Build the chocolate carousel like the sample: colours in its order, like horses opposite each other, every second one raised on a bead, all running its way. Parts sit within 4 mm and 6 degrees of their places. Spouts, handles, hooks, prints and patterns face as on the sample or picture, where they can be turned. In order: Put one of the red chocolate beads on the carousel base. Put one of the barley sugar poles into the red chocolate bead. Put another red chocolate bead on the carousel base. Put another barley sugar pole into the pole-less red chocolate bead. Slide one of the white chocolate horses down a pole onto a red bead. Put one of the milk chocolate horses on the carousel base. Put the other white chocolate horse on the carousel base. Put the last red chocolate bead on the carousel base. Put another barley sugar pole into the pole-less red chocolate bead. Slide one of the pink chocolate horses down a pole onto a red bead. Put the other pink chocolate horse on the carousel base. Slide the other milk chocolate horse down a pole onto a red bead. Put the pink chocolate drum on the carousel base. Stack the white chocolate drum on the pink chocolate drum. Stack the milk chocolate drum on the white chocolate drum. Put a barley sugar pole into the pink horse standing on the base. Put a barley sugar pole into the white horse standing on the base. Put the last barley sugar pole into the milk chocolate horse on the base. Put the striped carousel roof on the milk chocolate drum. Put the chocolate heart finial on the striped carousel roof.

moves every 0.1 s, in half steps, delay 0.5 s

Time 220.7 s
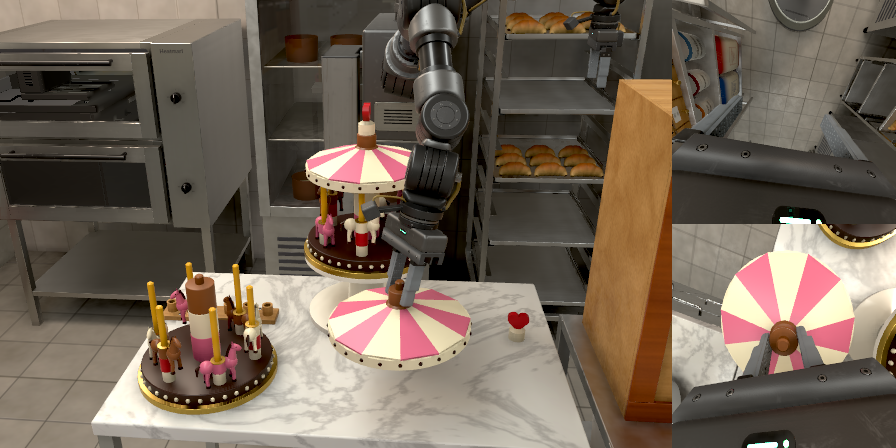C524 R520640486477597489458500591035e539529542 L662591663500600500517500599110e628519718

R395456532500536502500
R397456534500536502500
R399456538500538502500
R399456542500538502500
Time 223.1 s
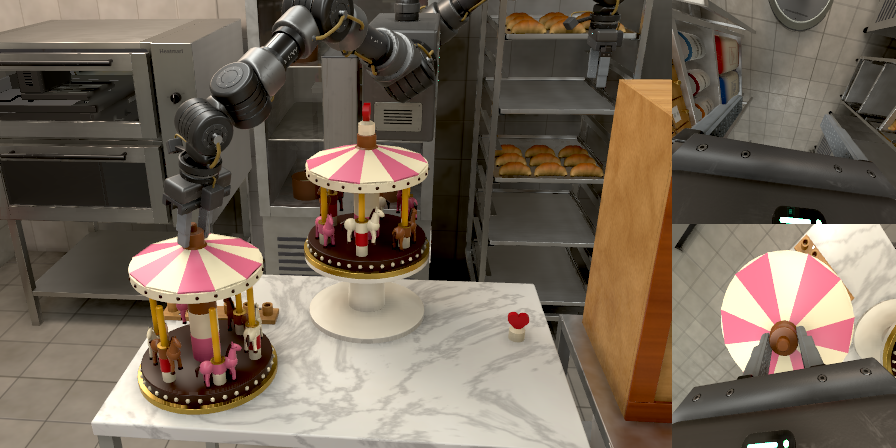C524 R435625512479597515559500581035e492535554 L662591663500600500517500599110e628519718

R500526500
R502514502
hold
hold
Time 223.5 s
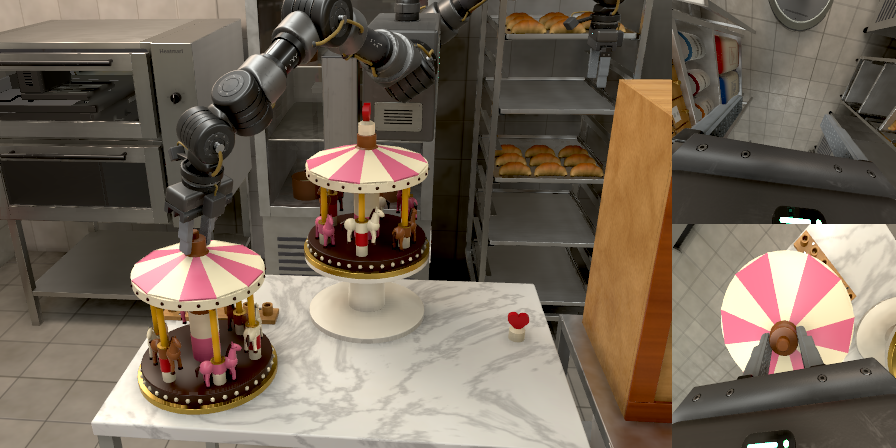C524 R436630512479597516560500580035e492537553 L662591663500600500517500599110e628519718

hold
hold
R500498502500500500515
hold
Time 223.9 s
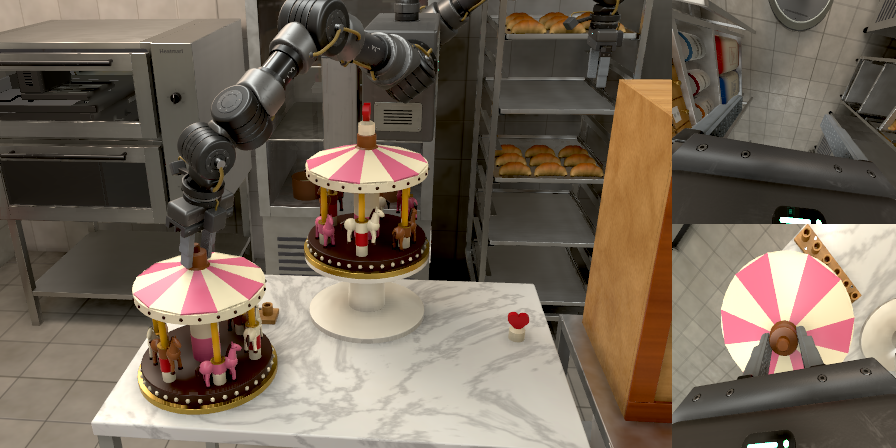C524 R436635511479597516560500580035e490540552 L662591663500600500517500599110e628519718

hold
hold
hold
hold
hold
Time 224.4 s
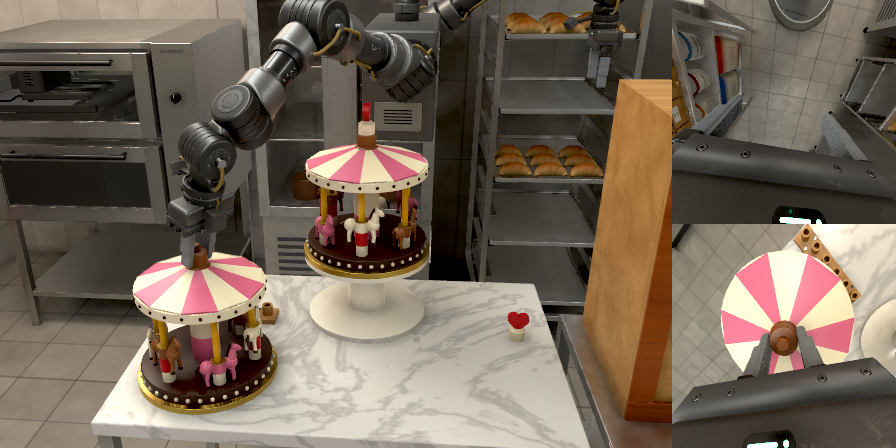C524 R436635512479597516560500580040e490540552 L662591663500600500517500599110e628519718

R500484500
R500462502
R502430502
R510408502500498500480
R534404499498496498500
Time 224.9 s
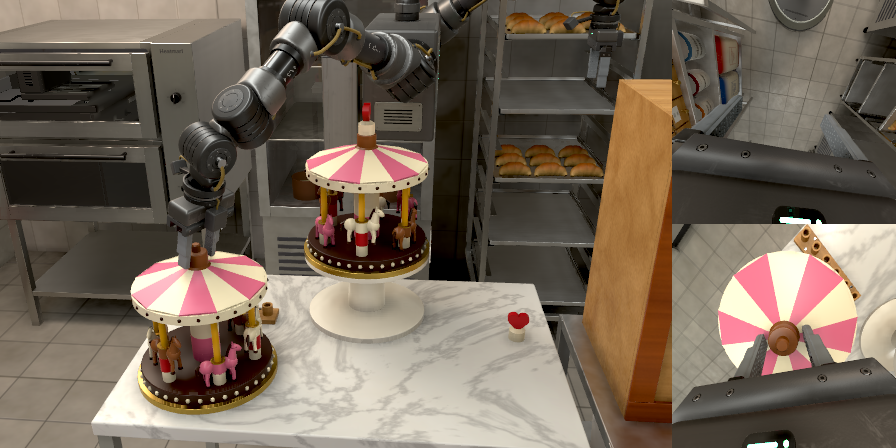C524 R436635512479597515560500580050e490540552 L662591663500600500517500599110e628519718

R564420497498496496500
R592456494498494496500e554434517
R610488492498492496500e554444513
R616512492498492494500e544458511
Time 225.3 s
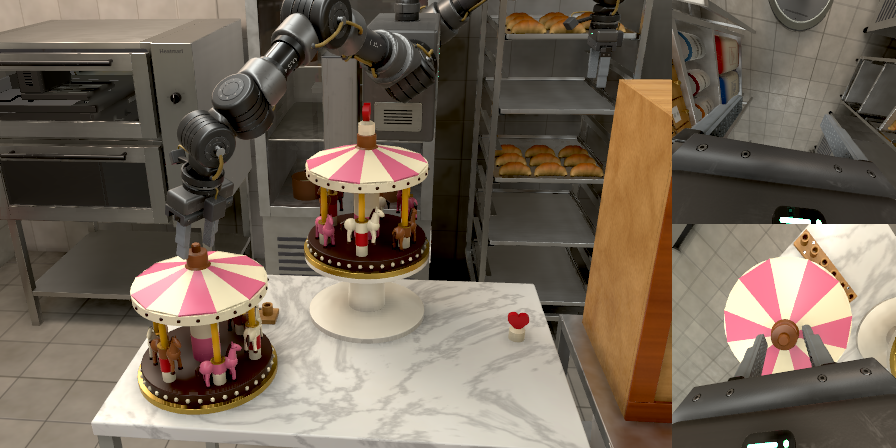C524 R436628512479597516560500580050e492536553 L662591663500600500517500599110e628519718

R616522492496492494500e536468509
R612528494496490494500
R614528494496490494500
R614528496498492494500
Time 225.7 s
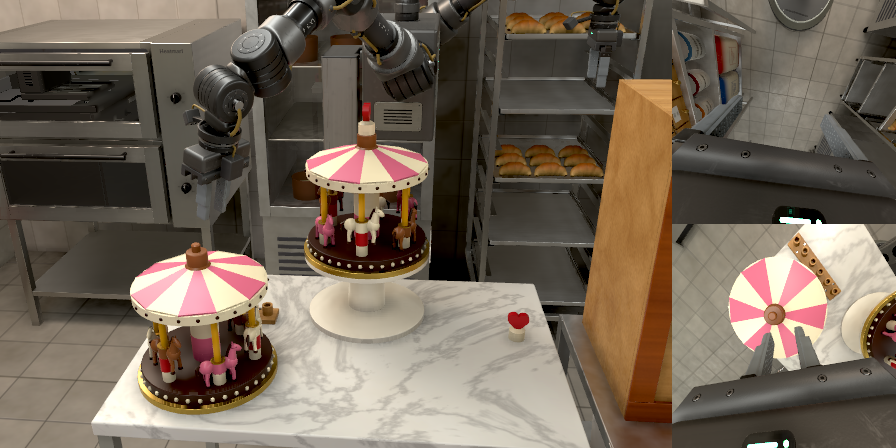C524 R447612511480597513557500582030e500522557 L662591663500600500517500599110e628519718

R614526498498492494500
R614528500498492494500
R614526504496492494500
R616528508496490494500
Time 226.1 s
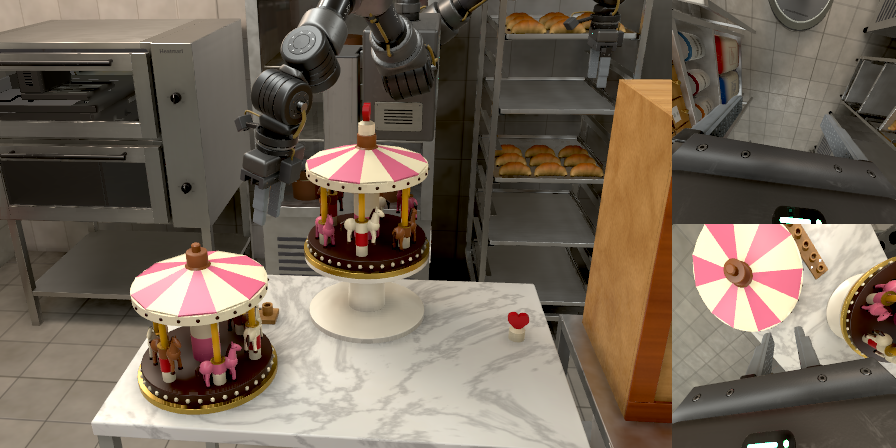C524 R471616510482598510551500586030e509515559 L662592663500600500517500599110e628519718

R614526510498490494500e532498491
R614528514498492494500e534502487
R612528516498492494500e530504487
R612528520498490494500e528506486
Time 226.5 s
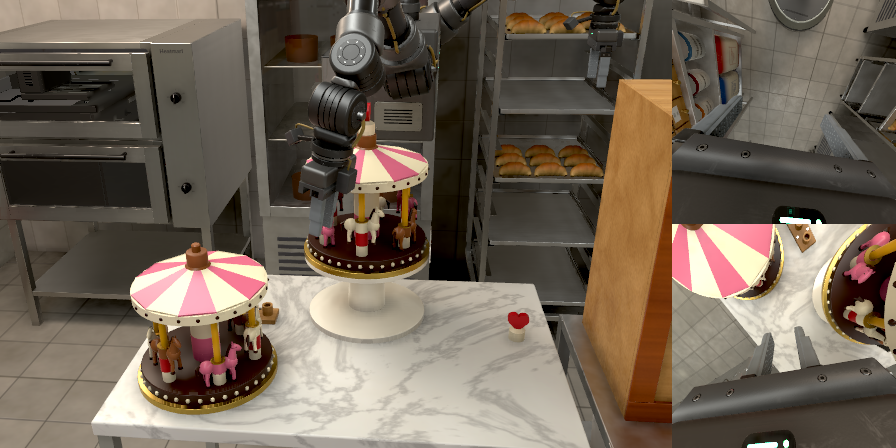C524 R494621510485599508546500589030e514513559 L662591663500600500517500599110e628519718

R612528522498490494500e530510485
R612528526498492494500e532512483
R610526528498492494500e534514481
R609526530498492494500e538516479
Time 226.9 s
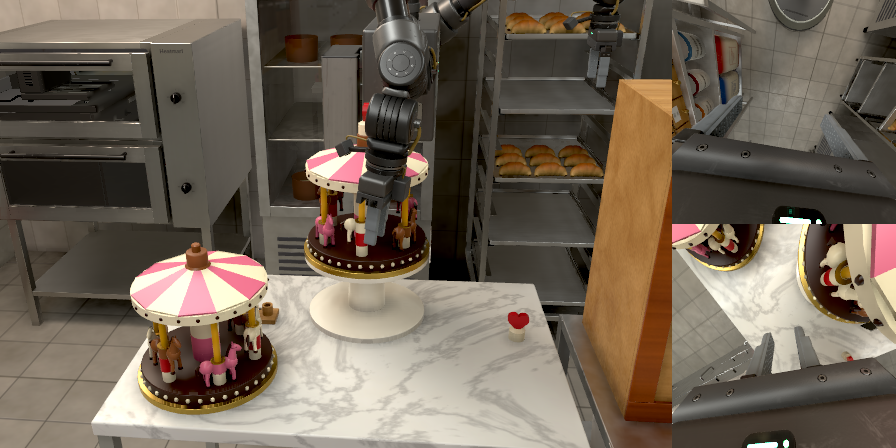C524 R518627513488599505540500591030e521512557 L662591663500600500517500599110e628519718

R609526534498490492500e540518479
R609526534498490492500
R609530534498492494500
R603538532498492494500
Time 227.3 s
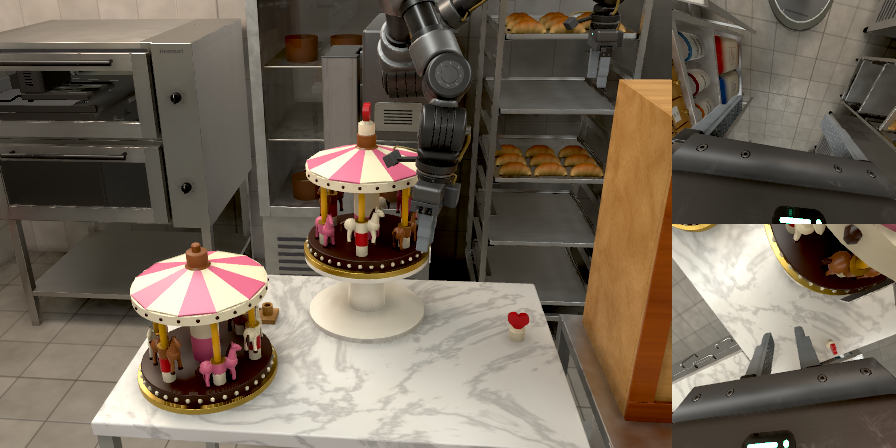C524 R540633518491600503535500594030e527514554 L662591663500600500517500599110e628519718

R599550530500492494500e563542471
R584568525500494496500e565558465
R568586521500494496500e559576461
R542600513e545586461
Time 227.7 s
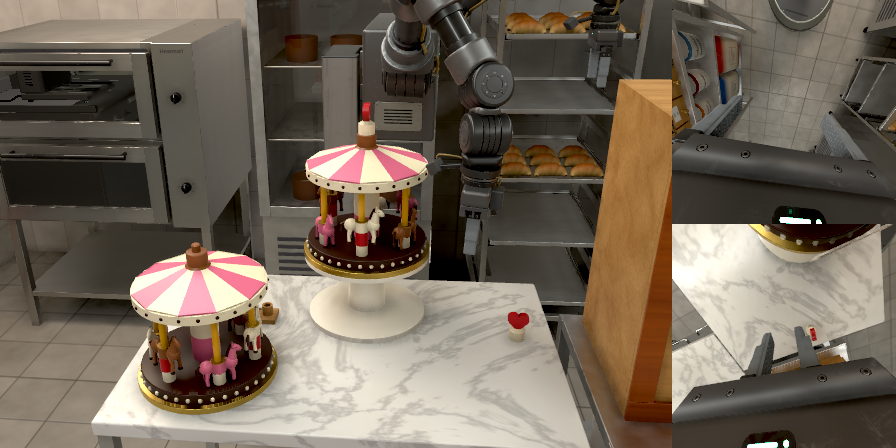C524 R563638525496600501528500596030e536518550 L662591663500600500517500599110e629519718

R520602504e533586465
R504592500498500498500e523578470
R498574500e514564478
R498548502
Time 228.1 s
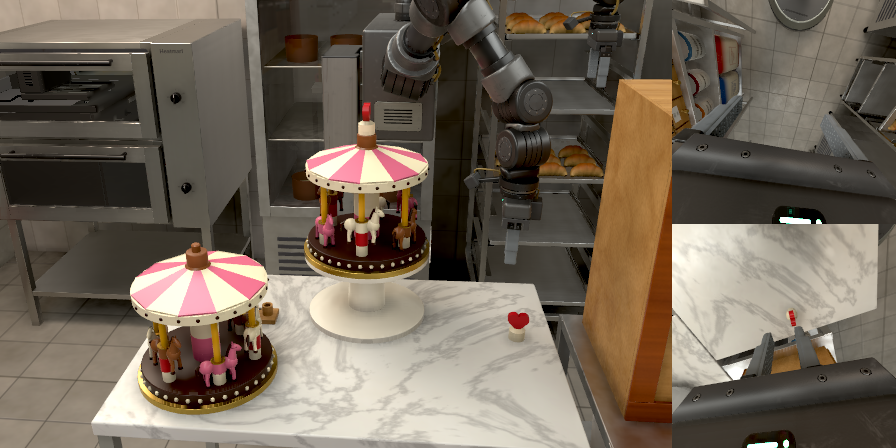C524 R582648531499600500523500597030e549527544 L662591663500600500517500599110e629519718

R500530502
hold
R500504500
hold
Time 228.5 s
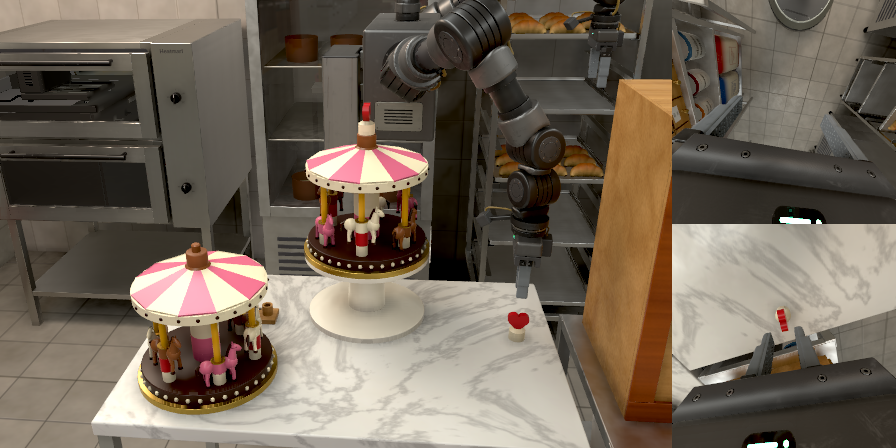C524 R588668533500600500522500598030e557544537 L662591663500600500517500599110e629519718

hold
hold
R500508500
R500518498
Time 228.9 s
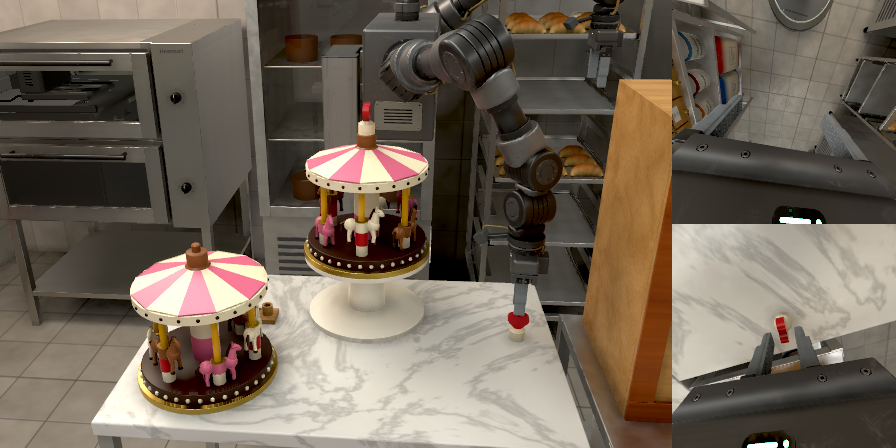C524 R588676533500600500522500598030e559551535 L662591663500600500517500599110e629519718

R502532498
R502540498
R500534498
R500522500
hold
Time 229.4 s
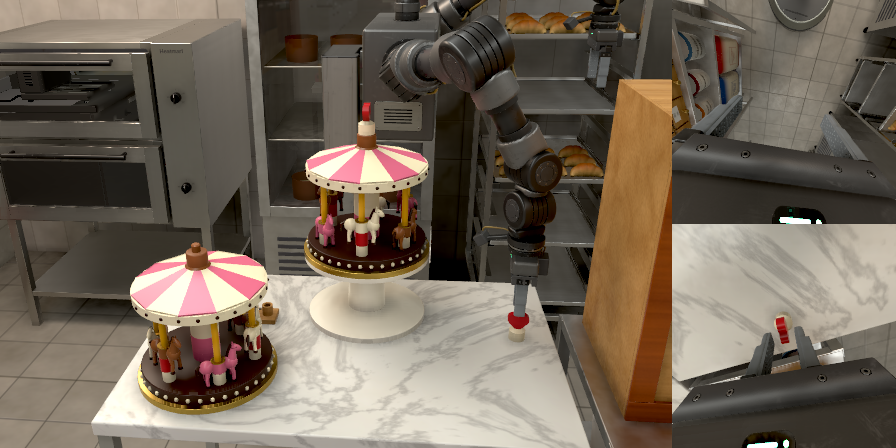C524 R588677533500600500522500598030e559551535 L662591663500600500517500599110e629519718

R500502502
hold
R500500500502500500479
hold
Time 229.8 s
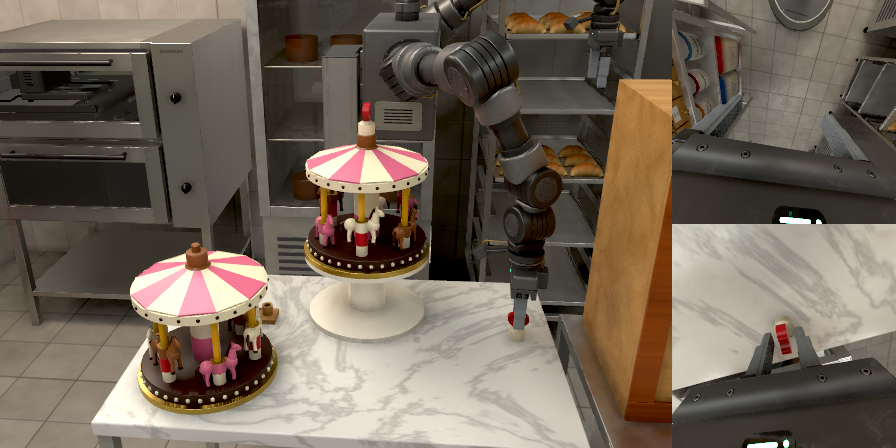C524 R588684532500600500522500598030e561557534 L662591663500600500517500599110e629519718

hold
hold
hold
hold
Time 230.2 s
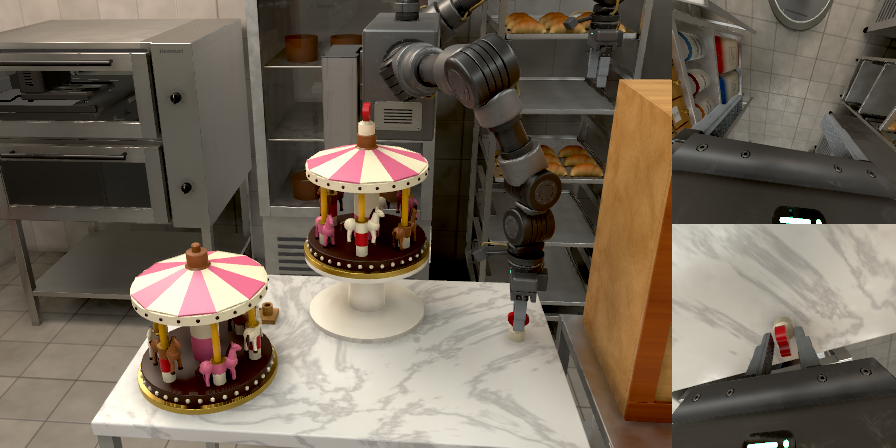C524 R588685533500600500522500598030e561558534 L662591663500600500517500599110e629519718

R498482500498500500500
R494462498
R480434492e472442510
R462416483500498502500
R441414471
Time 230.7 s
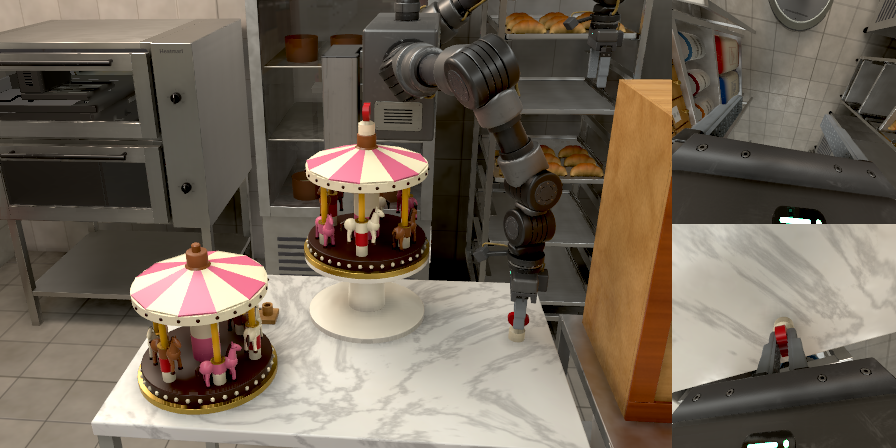C524 R588685532500600501522499598011e561558534 L662591663500600500517500599110e629519718

R421426463500498500500
R405442456500498500500e442436523
R399452452e452444523
R399458450500498502500e458452523
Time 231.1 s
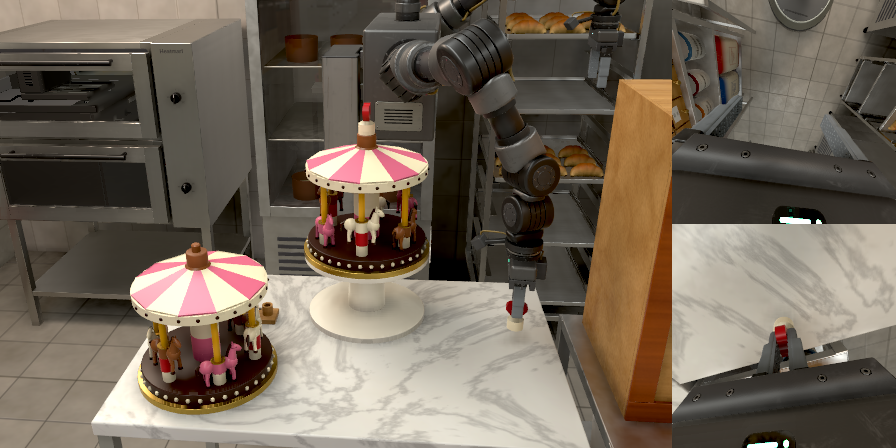C524 R586676531500600500522500598011e558552534 L662592663500600500517500599110e629519718

R399458450e458462521
R399460452500498500500e460468519
R397458454500498500500
R395458458
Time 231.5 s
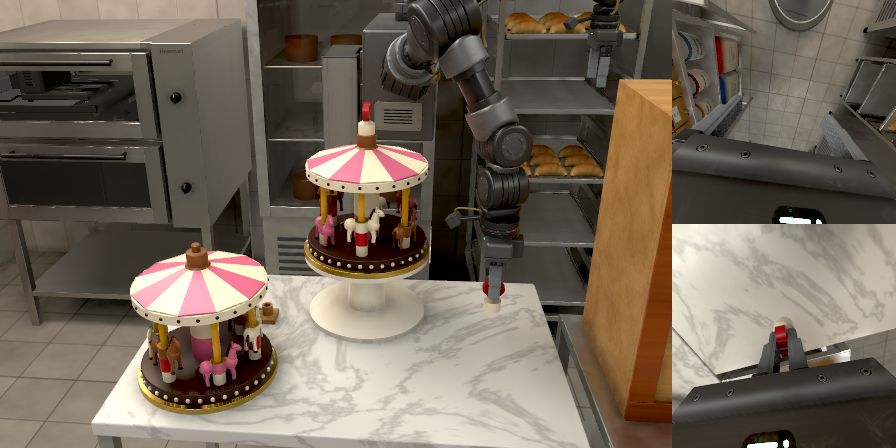C524 R570661523500600500520500598011e545537538 L662591663500600500517500599110e629519718

R393458460498498502500
R393460466
R392458472500498500500
R390456480500498500500
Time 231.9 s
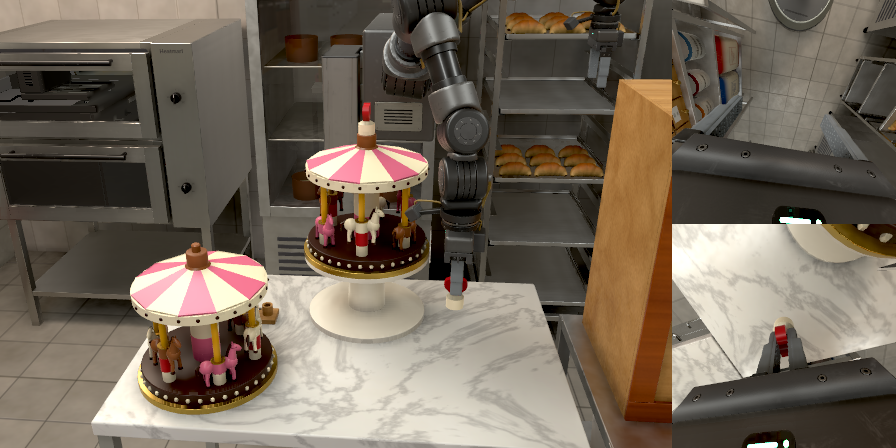C524 R550653512500600500519500598011e536529542 L662591663500600500517500599110e628519718

R392456486500498500500e468488517
R390458492500498502500
R390458496500498502500
R390458502500498500500
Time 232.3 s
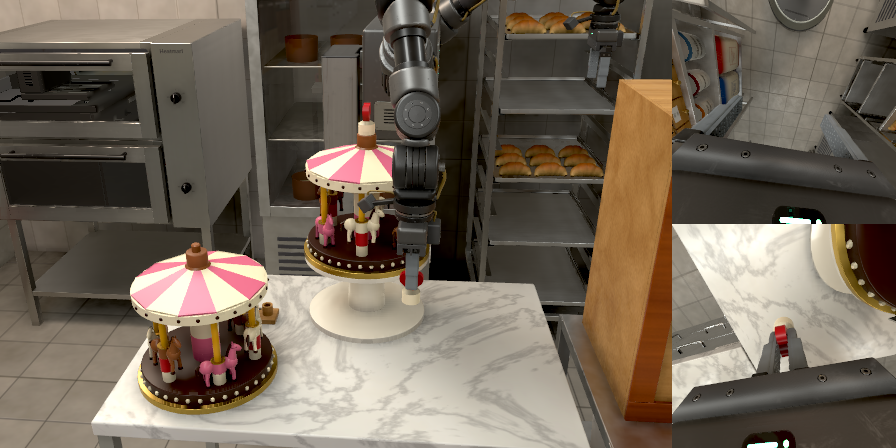C524 R528645504500600499517501598011e528524546 L662591663500600500517500599110e629519718

R390458506500496500500
R390458514
R388458518
R392458522500498500500
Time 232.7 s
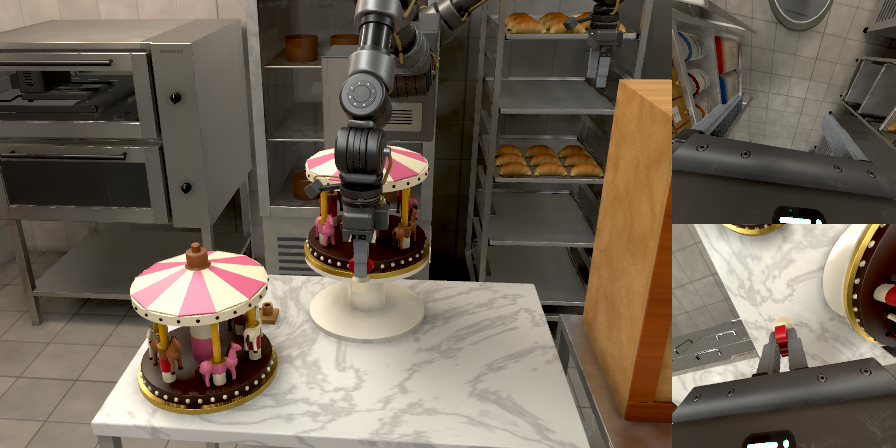C524 R506636501500600500516500599011e520522549 L662591663500600500517500599110e628519718

R392460526
R391460528500498502500
R390460526
R392462526500498500500
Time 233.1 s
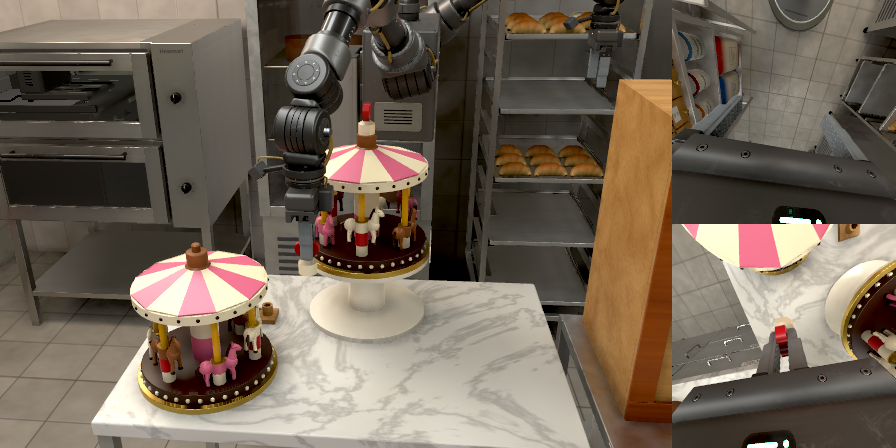C524 R483628502500600500514500599011e510521553 L662591663500600500517500599110e628519718

R398470524500498500500
R410482522
R428496517500498502500
R454508511
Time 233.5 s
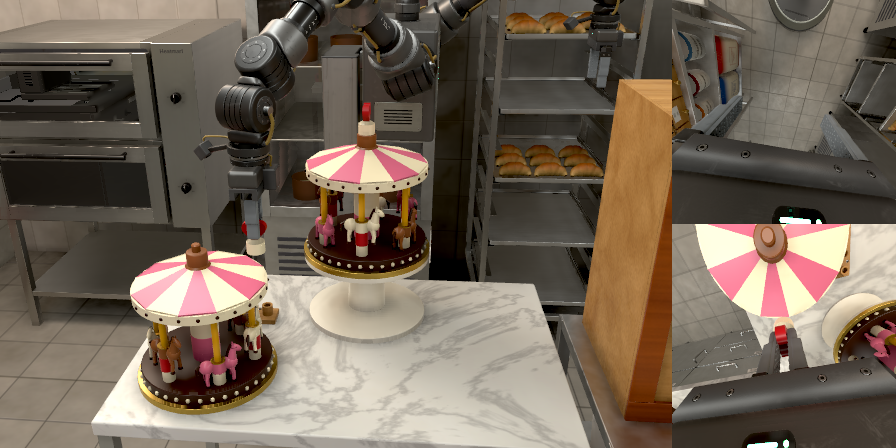C524 R461619506500600500513500599011e500521559 L662591663500600500517500599110e628519718

R480516506
R494512502
R500504500
hold
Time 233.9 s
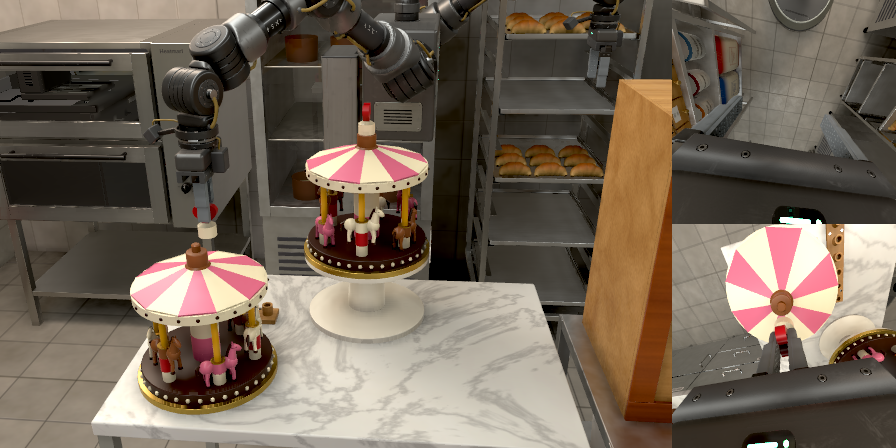C524 R441614511500600500511500599011e489525563 L662591663500600500517500599110e628519718

hold
hold
R500506500
R502514500500502498500
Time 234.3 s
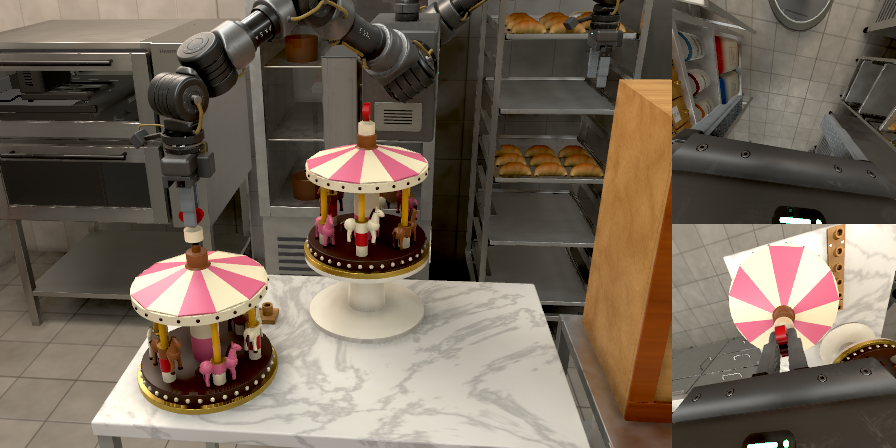C524 R436617511500600500511500599011e485529563 L662591663500600500517500599110e628519718

R502520500
R500520500
R500518500
R500516500
hold
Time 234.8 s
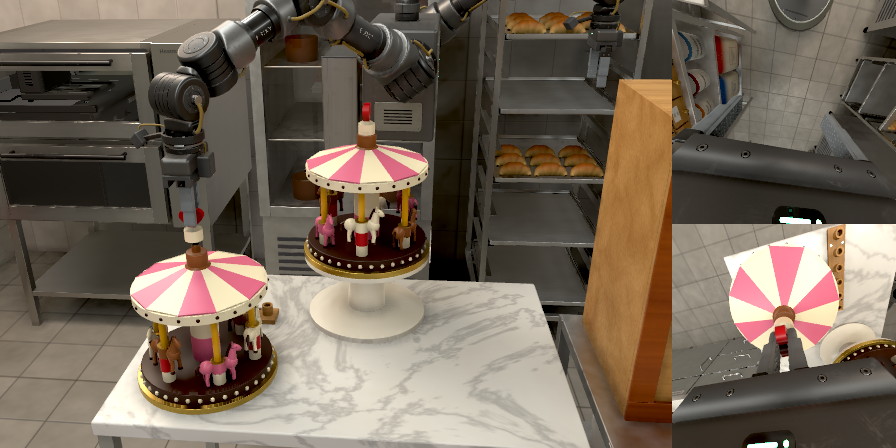C524 R436617511500600500511500599011e485529563 L662591663500600500517500599110e628519718

hold
hold
R500500502500500500512
hold
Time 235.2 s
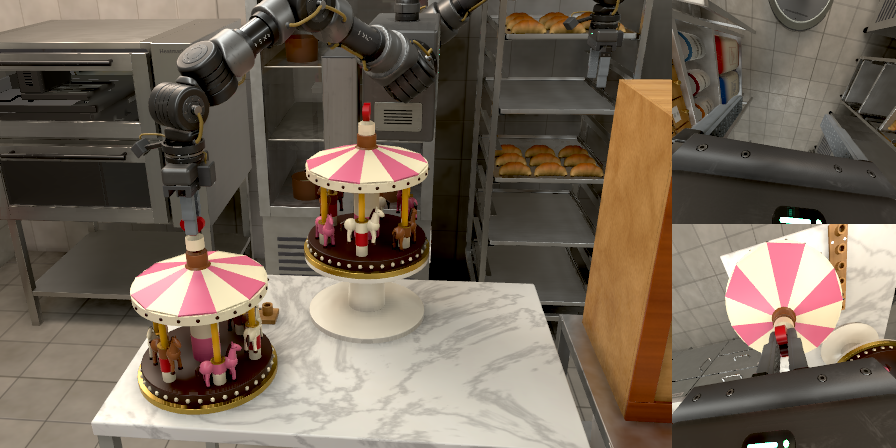C524 R437621511501600500512500599011e484531562 L662591663500600500517500599110e628519718

hold
R500498500
hold
hold
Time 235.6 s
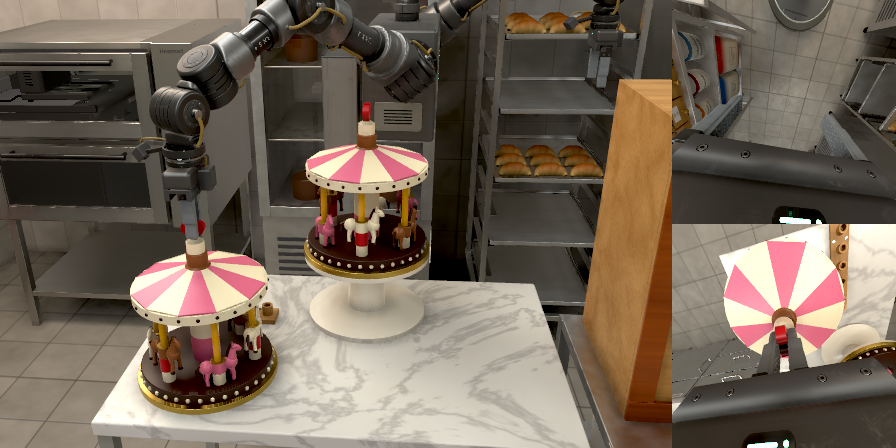C524 R437622511501600500512500599011e484532562 L662591663500600500517500599110e628519718

hold
R500486502
R500470500
R504444494
R512424484
R525422464
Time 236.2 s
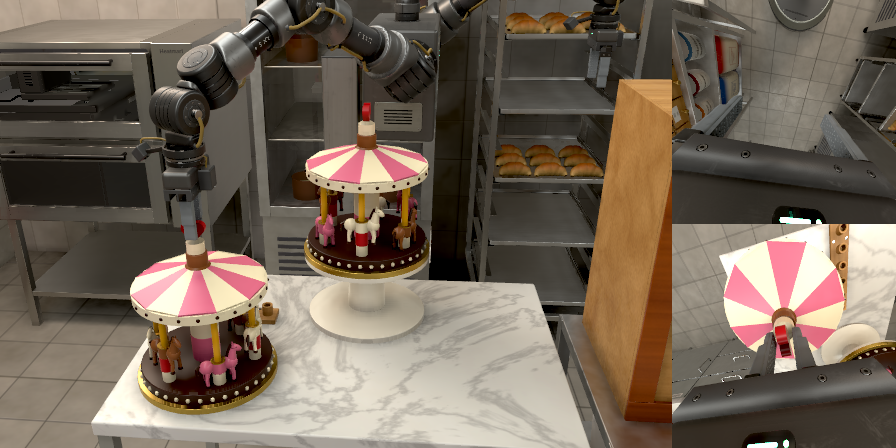C524 R437622511501600500512500599023e484532562 L662591663500600500517500599110e628519718

R539436443
R549462429
R549484425
R543498433
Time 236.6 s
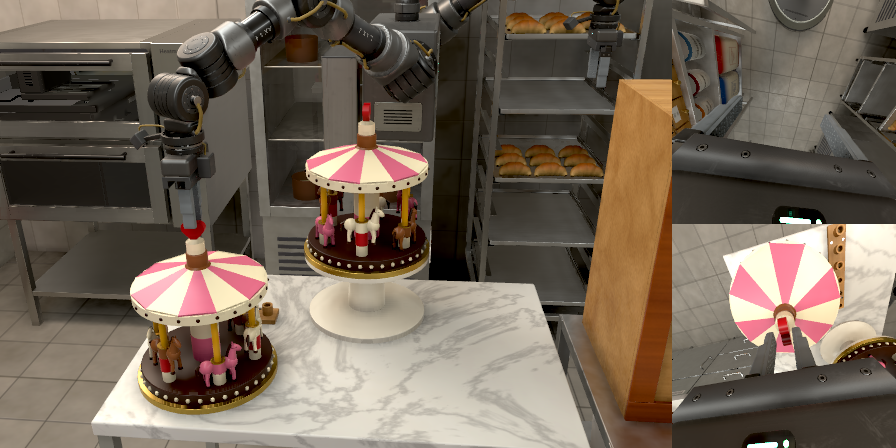C524 R437615510500600500512500599023e485529563 L662591663500600500517500599110e628519718

R535502449
R523502468
R514502482
R506500492
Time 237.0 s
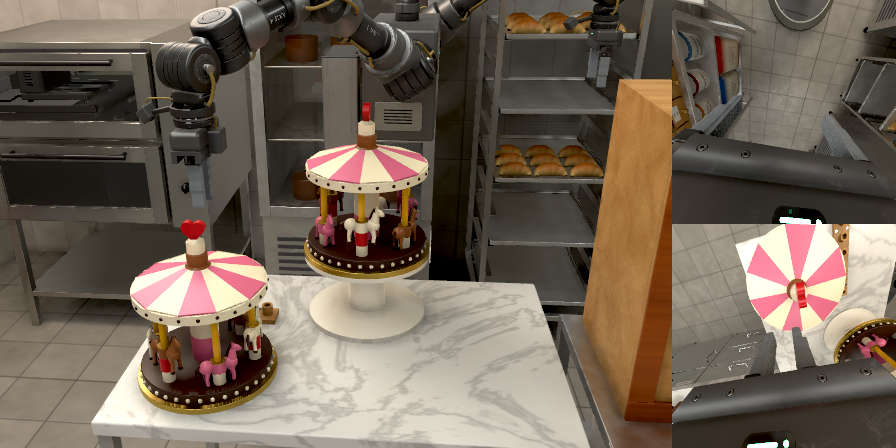C524 R445603499500600500511500599023e490528560 L662591663500600500517500599110e628519718

hold
hold
hold
hold
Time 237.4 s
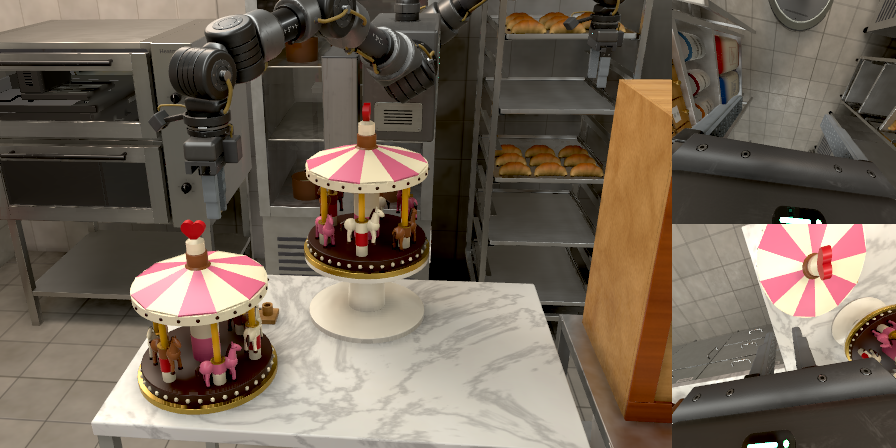C524 R452604489500600500512500599023e493533554 L662591663500600500517500599110e628519718

hold
hold
hold
hold
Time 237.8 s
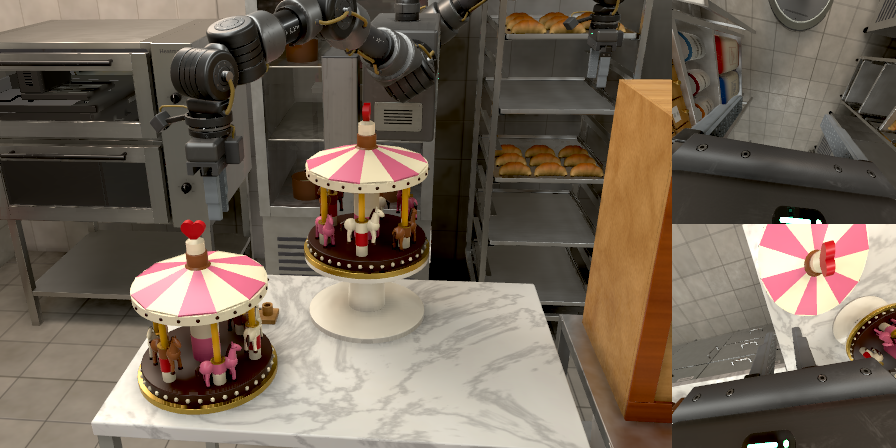C524 R452604489501600500512500599023e494534553 L662591663500600500517500599110e628519718

hold
hold
hold
hold
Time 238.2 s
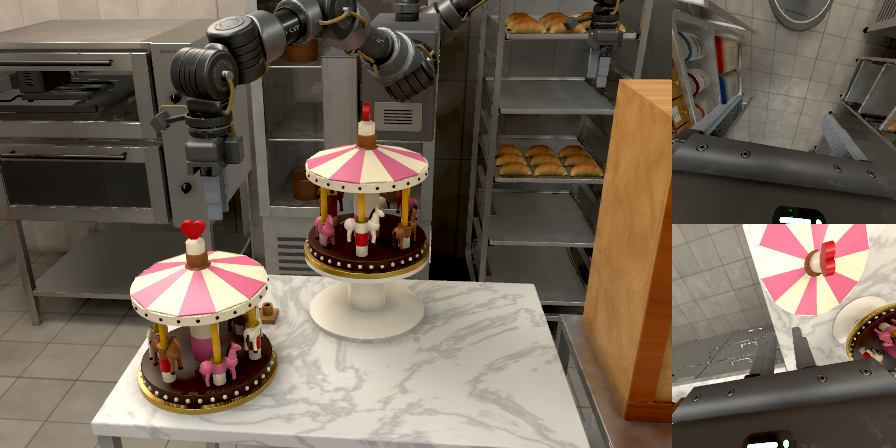C524 R453604489501600500512500599023e494534553 L662591663500600500517500599110e628519718

hold
hold
hold
hold
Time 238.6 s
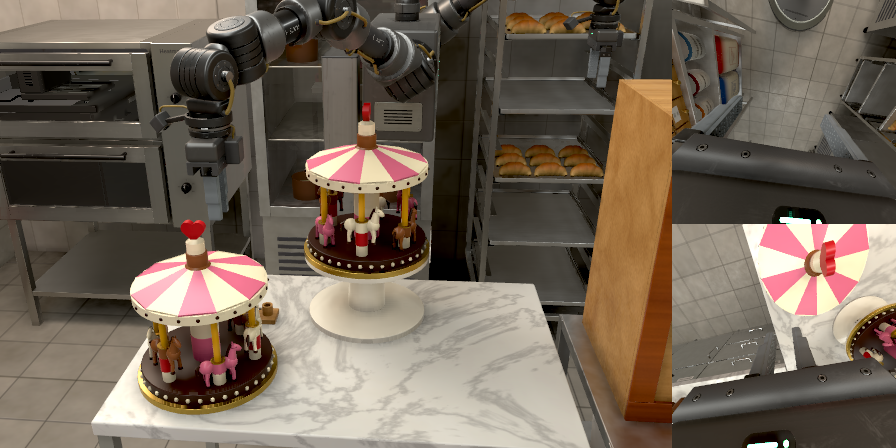C524 R452604489501600500511500599023e494534553 L662591663500600500517500599110e628519718

done
